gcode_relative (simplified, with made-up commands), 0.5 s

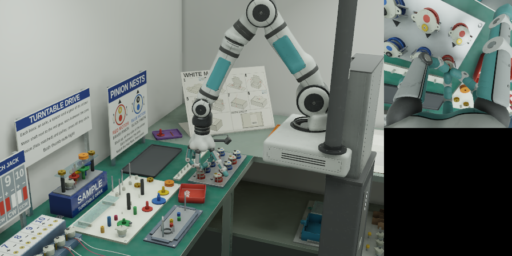R 438 119 49, 0 0 -100, 48 88 0, 6, tips 0 -9 133, 107 -34 135, 7 9 133, -7 9 133, -103 -34 138. Camera -348 1736 885, 43 -83 -35, -89 -46 0

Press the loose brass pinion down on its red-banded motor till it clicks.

G91 G1 X10.6 Y0.0 Z-2.0 A0.0 B-0.1 C-39.0 S0.0
